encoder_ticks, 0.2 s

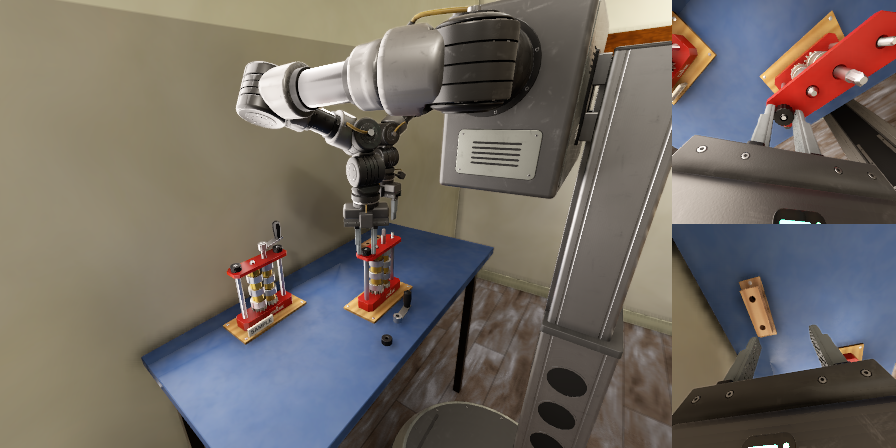R joints 91 26 -123 101 -57 -5 73, 491 -221 161, 0 1 -100, -100 1 0, 68. L joints 90 9 -118 127 -67 -17 -28, 342 107 192, 0 0 -100, -79 -61 0, 26. Torso joints 863. Base. Camera -82 706 553, 61 -70 -37, -76 -64 -5
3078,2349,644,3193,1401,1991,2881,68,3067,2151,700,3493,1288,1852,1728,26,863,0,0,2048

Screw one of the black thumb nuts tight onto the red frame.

3080,2350,644,3194,1401,1992,2880,68,3076,2148,689,3495,1301,1854,1365,15,862,0,0,2048
